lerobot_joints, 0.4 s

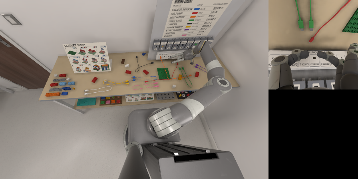R joints 70 89 86 61 -99 74 -124, 732 -431 99, 43 7 -90, -4 100 6, 23, tips 0 -24 158, 30 120 162, 0 22 160, -30 125 156. Torso joints 757. Base. Head -4 62. Camera 5 151 828, 47 -3 -88, -7 -100 0
{"j1.pos": 69.7, "j2.pos": 89.2, "j3.pos": 86.4, "j4.pos": 60.6, "j5.pos": -99.1, "j6.pos": 74.1, "j7.pos": -123.9, "grip.pos": 15, "thumb_x.pos": 0.0, "thumb_y.pos": -24.5, "thumb_z.pos": 157.8, "index_x.pos": 30.3, "index_y.pos": 119.5, "index_z.pos": 161.5, "middle_x.pos": 0.0, "middle_y.pos": 22.0, "middle_z.pos": 159.9, "ring_x.pos": -30.3, "ring_y.pos": 125.0, "ring_z.pos": 156.5, "t1.pos": 757.3, "forward.pos": 0.0, "left.pos": 0.0, "turn_left.pos": 0.0, "pan.pos": -4.0, "tilt.pos": 61.9}

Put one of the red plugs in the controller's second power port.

{"j1.pos": 69.5, "j2.pos": 90.1, "j3.pos": 86.2, "j4.pos": 60.4, "j5.pos": -99.0, "j6.pos": 72.8, "j7.pos": -123.7, "grip.pos": 15, "thumb_x.pos": 0.0, "thumb_y.pos": -24.4, "thumb_z.pos": 157.9, "index_x.pos": 30.3, "index_y.pos": 122.0, "index_z.pos": 159.0, "middle_x.pos": 0.0, "middle_y.pos": 22.0, "middle_z.pos": 159.8, "ring_x.pos": -30.3, "ring_y.pos": 125.1, "ring_z.pos": 155.9, "t1.pos": 757.4, "forward.pos": -0.2, "left.pos": 0.0, "turn_left.pos": 0.0, "pan.pos": -3.9, "tilt.pos": 61.9}
